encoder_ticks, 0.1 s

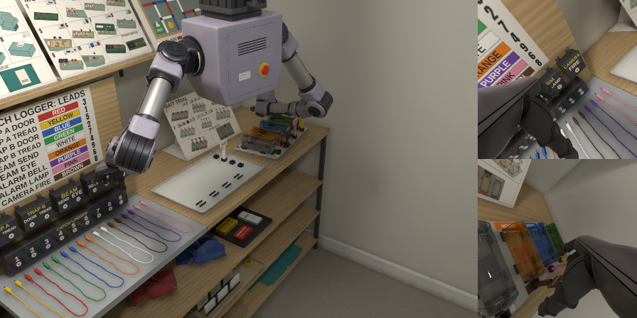R joints -27 29 105 -20 -73 63, 276 -525 157, -22 -26 -94, 66 -75 6, 60, tips 15 -5 124, 25 97 126, 5 43 74, -11 40 65, -27 38 59. L joints -57 48 129 -5 -36 52, 246 377 204, 0 0 -100, -100 0 0, 96, tips 15 12 123, 26 -105 124, 5 -106 125, -16 -106 122, -40 -102 103. Torso joints 793. Base. Camera -1062 965 1060, 64 -59 -49, -69 -73 -2
1740,2374,3248,1822,1220,2764,60,15,-5,124,25,97,126,5,43,74,-11,40,65,-27,38,59,1401,2599,3513,1992,1635,2643,96,15,12,123,26,-105,124,5,-106,125,-16,-106,122,-40,-102,103,793,0,0,2048

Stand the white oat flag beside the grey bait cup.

1695,2360,3286,1809,1349,2644,61,15,-5,124,25,98,126,5,43,74,-12,40,66,-27,38,59,1401,2599,3513,1992,1636,2644,96,15,12,123,26,-105,124,5,-106,125,-16,-106,122,-40,-102,103,793,0,0,2048
